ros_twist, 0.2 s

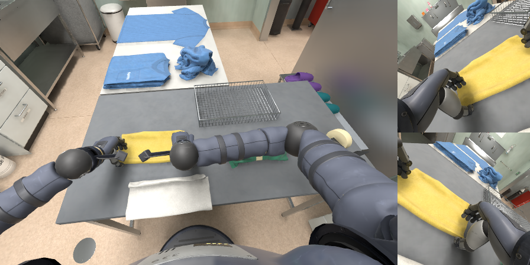R 441 38 881, 7 7 -99, 100 1 7, 53, tips 15 13 124, 21 81 125, 4 81 125, -13 82 122, -28 83 109. L 447 248 880, 7 -7 -99, -100 -1 -7, 53, tips 15 -13 124, 21 -81 125, 4 -81 125, -13 -81 122, -28 -83 109. Base. Head -6 54. Camera 122 -7 1441, 58 -6 -81, -10 -99 0

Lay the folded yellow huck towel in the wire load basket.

right_twist: {linear: {x: 0.000, y: 0.001, z: -0.041}, angular: {x: 0.00, y: 0.03, z: 0.00}}
right_gripper: {position: 0.053}
right_thumb: {thumb_x: 0.000, thumb_y: 0.000, thumb_z: 0.000}
right_index: {index_x: 0.000, index_y: 0.000, index_z: 0.000}
right_middle: {middle_x: 0.000, middle_y: 0.000, middle_z: 0.000}
right_ring: {ring_x: 0.000, ring_y: 0.000, ring_z: 0.000}
right_little: {little_x: 0.000, little_y: 0.000, little_z: 0.000}
left_twist: {linear: {x: -0.001, y: -0.001, z: -0.042}, angular: {x: 0.01, y: 0.08, z: 0.00}}
left_gripper: {position: 0.053}
left_thumb: {thumb_x: 0.000, thumb_y: 0.000, thumb_z: 0.000}
left_index: {index_x: 0.000, index_y: 0.000, index_z: 0.000}
left_middle: {middle_x: 0.000, middle_y: 0.000, middle_z: 0.000}
left_ring: {ring_x: 0.000, ring_y: 0.000, ring_z: 0.000}
left_little: {little_x: 0.000, little_y: 0.000, little_z: 0.000}
cmd_vel: {linear: {x: 0.000, y: 0.000}, angular: {z: 0.00}}
head: {pan: 0.00, tilt: 0.00}
